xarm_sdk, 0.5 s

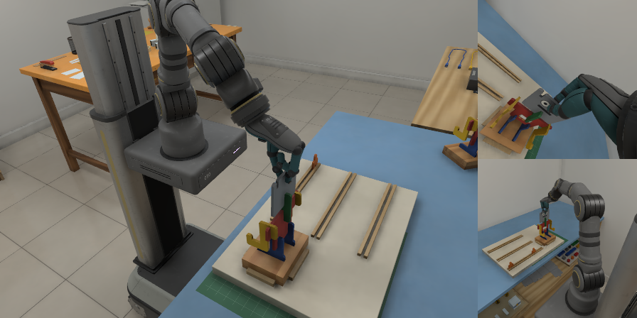R 510 -226 231, 4 0 -100, 100 -7 4, 0, tips 13 31 105, 14 44 106, 5 37 55. Base. Camera 707 -646 586, -47 68 -56, 84 54 -5
arm.set_servo_cartesian([510.0, -225.6, 231.1, 177.5, -0.1, 85.8])
arm.set_gripper_position(0)
arm.move_thumb(13.2, 31.5, 104.6)
arm.move_index(13.7, 44.3, 105.8)
arm.move_middle(5.5, 36.9, 54.6)
base.move(0.0, 0.0, 0.0)

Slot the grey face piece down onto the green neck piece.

arm.set_servo_cartesian([522.5, -225.4, 230.2, 177.1, -0.4, 87.4])
arm.set_gripper_position(5)
arm.move_thumb(14.6, 39.4, 102.2)
arm.move_index(15.7, 36.0, 102.9)
arm.move_middle(5.5, 37.0, 54.5)
base.move(0.1, -0.1, 0.0)
